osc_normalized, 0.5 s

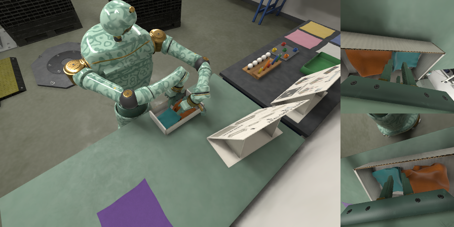R 415 115 67, 0 -28 -96, 1 96 -28, 22. L 497 121 73, -33 -29 -90, 1 -95 31, 25. Base. Camera 872 -249 818, -45 35 -82, 61 79 0

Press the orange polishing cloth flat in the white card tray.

[0.005, -0.053, 0.122, 0.173, 0.004, 0.003, 0.76, 0.014, -0.064, 0.078, 0.212, -0.010, -0.013, 0.72, 0.000, 0.000, 0.000]
